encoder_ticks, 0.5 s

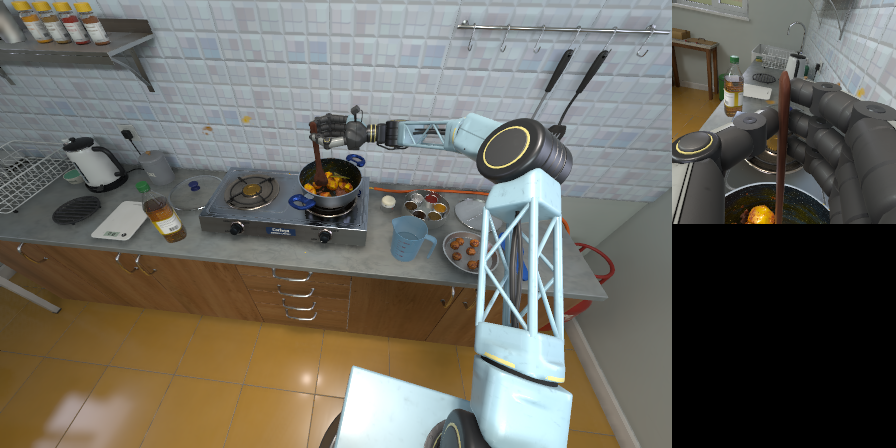R joints 3 58 38 69 64 65 -34, 809 520 384, -19 98 -5, 97 19 13, 1, tips 0 -14 174, 30 9 177, 0 10 178, -30 11 178. Torso joints 516. Base. Head 16 48. Camera 16 225 846, 65 18 -74, 27 -96 0
2077,2711,2482,2834,2771,2784,1656,1,0,-14,174,30,9,177,0,10,178,-30,11,178,516,0,0,2048,2227,2591

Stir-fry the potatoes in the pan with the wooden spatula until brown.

2080,2743,2473,2766,2757,2789,1647,0,0,11,160,30,-6,170,0,-7,170,-30,-6,170,516,0,0,2048,2227,2591
